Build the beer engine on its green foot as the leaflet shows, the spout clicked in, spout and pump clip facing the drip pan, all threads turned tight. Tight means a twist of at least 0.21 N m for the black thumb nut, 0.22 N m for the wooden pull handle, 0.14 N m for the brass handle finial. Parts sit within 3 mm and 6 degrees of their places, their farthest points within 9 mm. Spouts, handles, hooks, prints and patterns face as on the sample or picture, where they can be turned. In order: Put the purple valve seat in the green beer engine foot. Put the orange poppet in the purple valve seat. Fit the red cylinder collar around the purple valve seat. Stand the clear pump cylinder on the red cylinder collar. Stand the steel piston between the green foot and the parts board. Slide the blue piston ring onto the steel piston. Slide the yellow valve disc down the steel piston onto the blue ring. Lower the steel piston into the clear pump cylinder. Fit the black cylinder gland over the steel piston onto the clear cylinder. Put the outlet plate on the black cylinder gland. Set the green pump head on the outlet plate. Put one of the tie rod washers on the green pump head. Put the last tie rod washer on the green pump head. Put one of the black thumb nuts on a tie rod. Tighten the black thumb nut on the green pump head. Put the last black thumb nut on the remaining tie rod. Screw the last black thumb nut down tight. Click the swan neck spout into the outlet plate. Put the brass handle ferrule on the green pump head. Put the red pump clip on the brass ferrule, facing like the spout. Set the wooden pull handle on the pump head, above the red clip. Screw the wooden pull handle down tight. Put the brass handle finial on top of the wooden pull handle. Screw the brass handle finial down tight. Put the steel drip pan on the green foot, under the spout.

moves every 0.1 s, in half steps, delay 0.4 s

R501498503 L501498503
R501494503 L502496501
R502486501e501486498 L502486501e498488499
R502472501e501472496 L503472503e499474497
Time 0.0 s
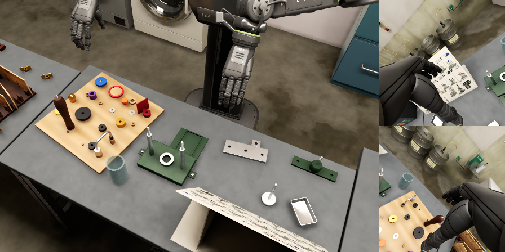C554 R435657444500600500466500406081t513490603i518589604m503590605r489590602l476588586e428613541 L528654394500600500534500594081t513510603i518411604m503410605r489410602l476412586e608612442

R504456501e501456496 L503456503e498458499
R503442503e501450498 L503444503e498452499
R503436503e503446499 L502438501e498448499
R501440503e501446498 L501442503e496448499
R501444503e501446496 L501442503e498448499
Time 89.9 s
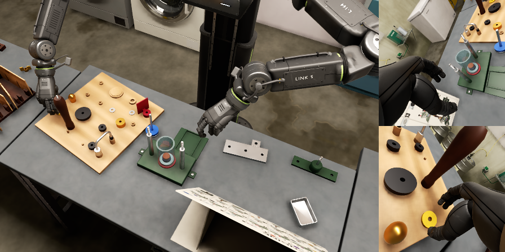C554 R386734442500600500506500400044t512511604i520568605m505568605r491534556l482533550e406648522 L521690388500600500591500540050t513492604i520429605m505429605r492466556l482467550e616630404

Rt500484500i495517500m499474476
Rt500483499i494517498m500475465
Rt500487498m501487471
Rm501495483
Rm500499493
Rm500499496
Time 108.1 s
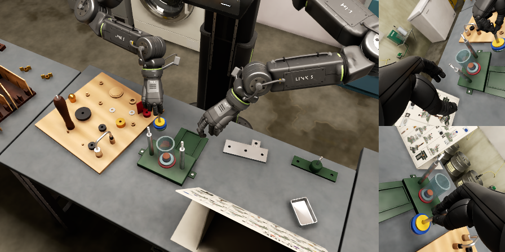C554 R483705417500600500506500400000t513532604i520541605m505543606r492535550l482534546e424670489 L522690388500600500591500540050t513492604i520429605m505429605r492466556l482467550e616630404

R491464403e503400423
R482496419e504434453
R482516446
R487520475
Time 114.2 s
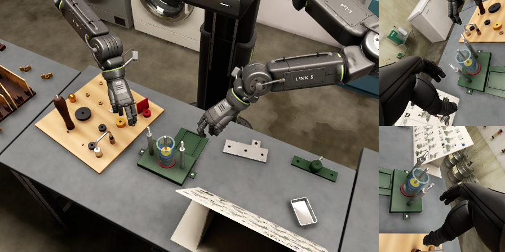C554 R454701411495600497548500412070t513498605i520580606m505581606r491534555l482533549e405638495 L522690388500600500591500540050t513492604i520429605m505429605r492466556l482467550e616630404

R402562563496460505500
R403560561494460504500
R405560562494462504500
R407560561495462503500
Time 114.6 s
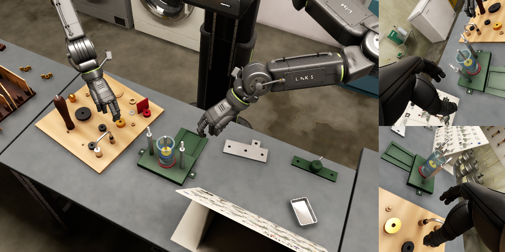C554 R439710420494600494565500424070t513498605i520580606m505581606r491534555l482533549e403637503 L522690388500600500591500540050t513492604i520429605m505429605r492466556l482467550e616630404

R420558552497466503500
R441552540497474503500
R465538524497484501500e506518487
R484522512
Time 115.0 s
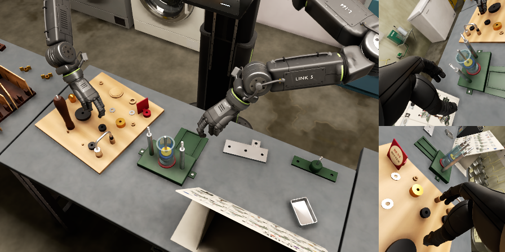C554 R421721430493599490581500441070t513498605i520580606m505581606r491534555l482533549e403640510 L521690388500600500591500540050t513492604i520429605m505429605r492466556l482467550e616630404

hold
hold
hold
hold
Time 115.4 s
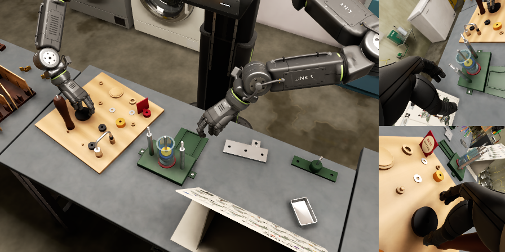C554 R409731438495599487589499455070t513498605i520580606m505581606r491534555l482533549e405646510 L521690388500600500591500540050t513492604i520429605m505429605r492466556l482467550e616630404

hold
R504498501
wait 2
R502498501
hold
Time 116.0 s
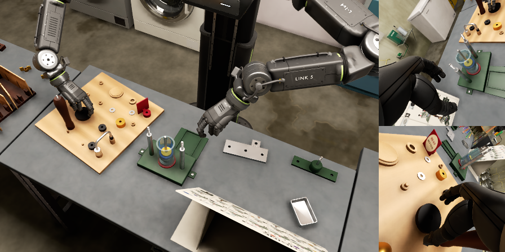C554 R409732438494599487590499456070t513498605i520580606m505581606r491534555l482533549e405646510 L521690388500600500591500540050t513492604i520429605m505429605r492466556l482467550e616630404

hold
R501516503
R501530503
R501536503
R500528500499500502500
R502518501
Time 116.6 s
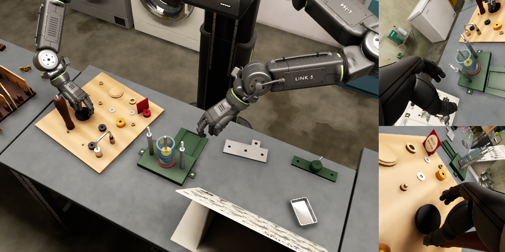C554 R409732438494599487590499456070t513498605i520580606m505581606r491534555l482533549e405646510 L521690388500600500591500540050t513492604i520429605m505429605r492466556l482467550e616630404

hold
hold
Rt500502500i500498500m500498500l501499501
Rt500504500i500496500m500496500
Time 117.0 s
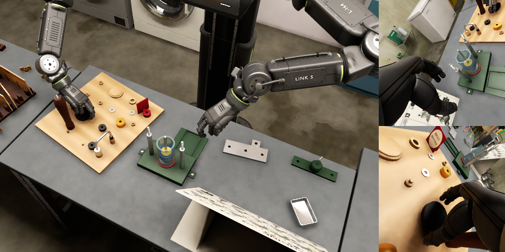C554 R409737438494599487590499456070t513498605i520580606m505581606r491534555l482533549e406649508 L521690388500600500591500540050t513492604i520429605m505429605r492466556l482467550e616630404

Rt500504500i500496500m500496500
Rt500504500i500496500m500495500
Rt500504500i500496500m500495500
Rt500504500i500496500m500495500
Rt500504500i500496500m500495500
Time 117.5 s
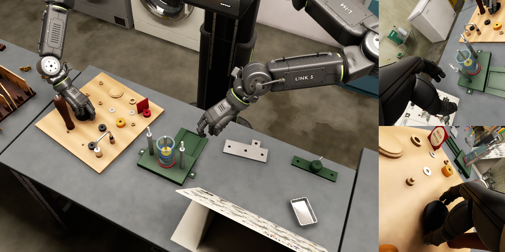C554 R409738438494599487590500456066t513500605i520578606m505579606r491534555l482533550e406650508 L521690388500600500591500540050t513492604i520429605m505429605r492466556l482467550e616630404

Rt500504500i500496500m500495500
Rt500500499i500496500m500500499
Rt500499500i500495500
Ri500495500
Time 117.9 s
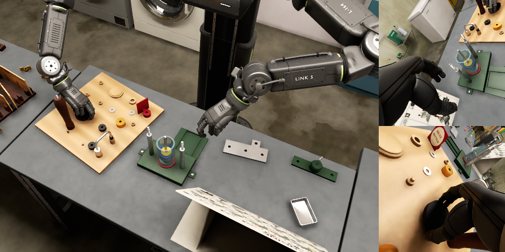C554 R409738438494599487590500456056t513505605i520573606m505573606r491534555l482532550e406650508 L521690388500600500591500540050t513492604i520429605m505429605r492466556l482467550e616630404

Rt500505500i500499500m500498500
Rt501515500i500497500m500494500r500500499l500501498
Rt501522498i499494499m500491499r500500497l501500498
R501496503t501521498i499490499m500491499l501500498
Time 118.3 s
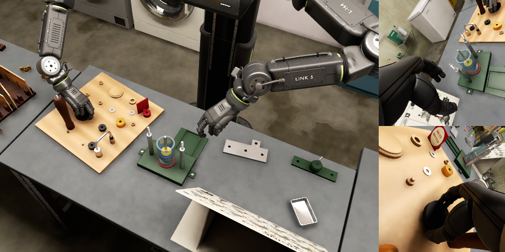C554 R409738438494599487590500456053t513504604i520568606m505572605r491534555l482532550e406650508 L521690388500600500591500540050t513492604i520429605m505429605r492466556l482467550e616630404

R501488503t501520497i499488498m500490498l501500498
R504474499500502500500t501520497m500489498r500500498l500500498
R521454488500508500500r500500498l500500498
R541440475500516500500m500490498r500500498l500500498
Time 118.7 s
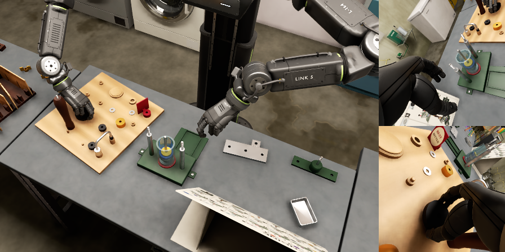C554 R409738438494599487590500456049t513508605i520569606m505570605r491534554l482533549e406650508 L521690388500600500591500540050t513492604i520429605m505429605r492466556l482467550e616630404

R567430462500526500500
R585428450500532500500r500500498l500501498e487458494
R598428443500536500500e488456477
R603428440499538497500
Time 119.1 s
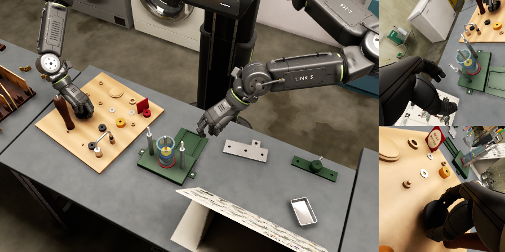C554 R410735437493599487589500454048t513508605i520568605m505569605r491534551l482533546e405647509 L521690388500600500591500540050t513492604i520429605m505429605r492466556l482467550e616630404

R603428440499538497500t502521497i498490499r500501498l500501499
R603428440499538497500
R602430442501540498500
R603430440498540499500
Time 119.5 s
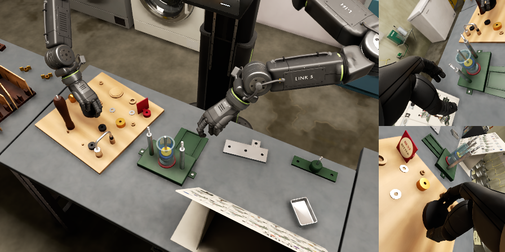C554 R422723430490599489580501440048t513508605i520568605m505569605r492534549l482534544e403640509 L521690388500600500591500540050t513492604i520429605m505429605r492466556l482467550e616630404

R601428440498540499500
R600428437498540499500
R600430437498542499500
R602436438498542499500
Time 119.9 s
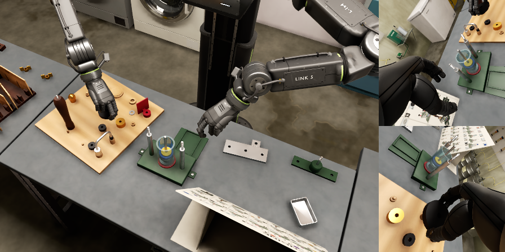C554 R442710418489599492562501422048t513508605i520568605m505569605r492535548l482535543e403636499 L521690388500600500591500540050t513492604i520429605m505429605r492466556l482467550e616630404

R608450438498542499500
R611470437498542499500e574524381
R611494437498542499500e588528381
R605512439498540499500e597520388
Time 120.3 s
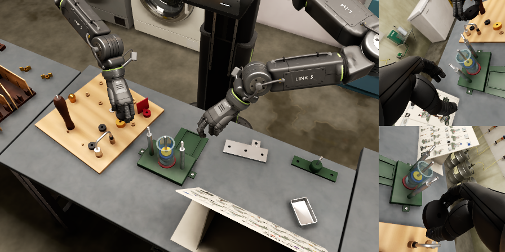C554 R460698407487599495542501409048t513508605i520568605m505569605r492535548l482535543e408640484 L521690388500600500591500540050t513492604i520429605m505429605r492466556l482467550e616630404

R580530454498530499500t500521497i499489499r500501499e579512416
R549538472498520499500e556510449
R522530490
R506516500500504500500
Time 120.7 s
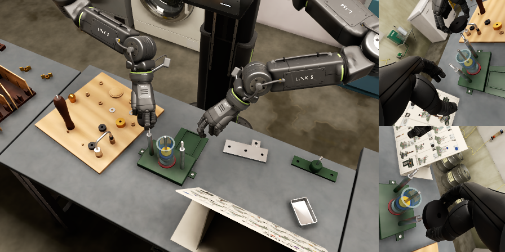C554 R476693397486599498521501402048t513508605i520568605m505569605r492535548l482535543e418643469 L522690388500600500591500540050t513492604i520429605m505429605r492466556l482467550e616630404

hold
hold
hold
hold
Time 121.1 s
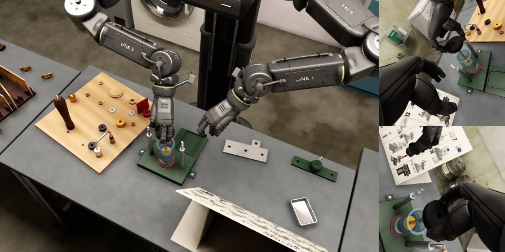C554 R487699391486599499506500400048t513508605i520568605m505569605r492536547l482535543e429646458 L522690388500600500591500540050t513492604i520429605m505429605r492466556l482467550e616630404

hold
R496500505
hold
hold
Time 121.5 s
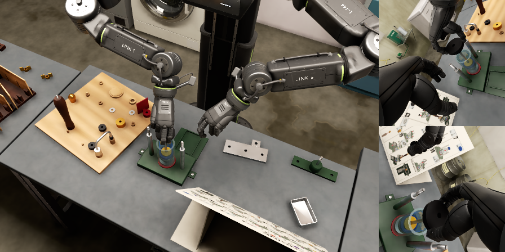C554 R487699391486599500506500400048t513508605i520568605m505569605r492536547l482535543e430646458 L522690388500600500591500540050t513492604i520429605m505429605r492466556l482467550e616630404

hold
hold
R499500502498500499500
R499502504
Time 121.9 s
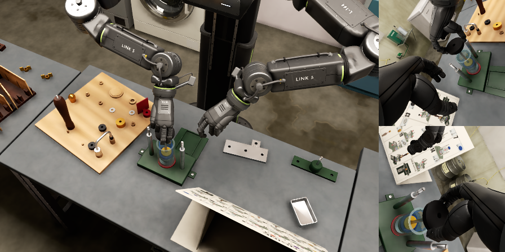C554 R487699391486599500506500400048t513508605i520568605m505569605r492536547l482535543e429646458 L522690388500600500591500540050t513492604i520429605m505429605r492466556l482467550e616630404

R499504504
R499506504
R499508502
R499508502
R499510502
R499512504
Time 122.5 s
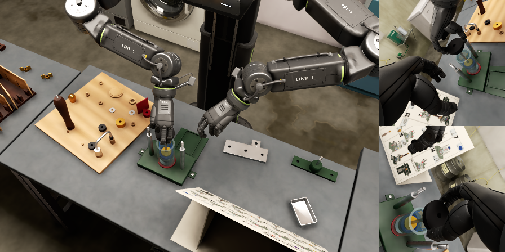C554 R487700391486599499506500400048t513508605i520568605m505569605r492536547l482535543e429646458 L522690388500600500591500540050t513492604i520429605m505429605r492466556l482467550e616630404

hold
hold
R499502502
R499502502
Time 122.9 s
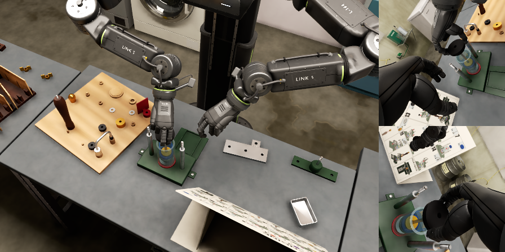C554 R487702391486599499506500400048t513508605i520568605m505569605r492536547l482535543e430647458 L522690388500600500591500540050t513492604i520429605m505429605r492466556l482467550e616630404

hold
hold
R499520502
R499536502
R499542502
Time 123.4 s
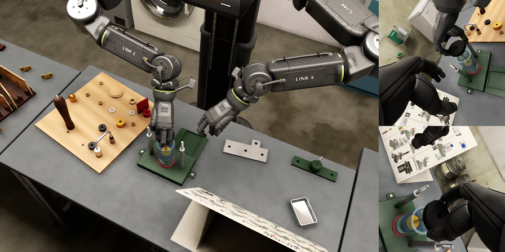C554 R487703391486599499506500400048t512508605i520568605m505569605r492536547l482535543e430648459 L522690388500600500591500540050t513492604i520429605m505429605r492466556l482467550e616630404

R497536503
R497530503
R499524504
R499522504
R499518504
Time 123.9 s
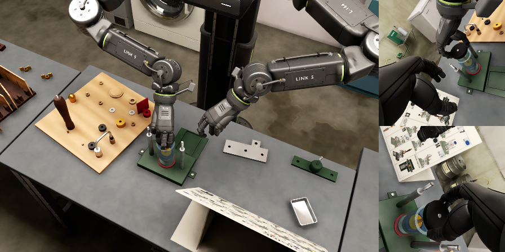C554 R487708391486599499506500400048t512508604i520568605m505569605r492536547l482535543e431651459 L522690388500600500591500540050t513492604i520429605m505429605r492466556l482467550e616630404

R499514502t503520497
hold
hold
R497504503501500498500
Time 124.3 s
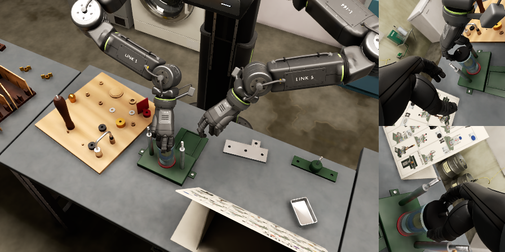C554 R487711391486599499506500400048t512508604i520568605m505569605r492536547l482535543e432652460 L522690388500600500591500540050t513492604i520429605m505429605r492466556l482467550e616630404

hold
hold
hold
Rt501511499i499494499m500495499
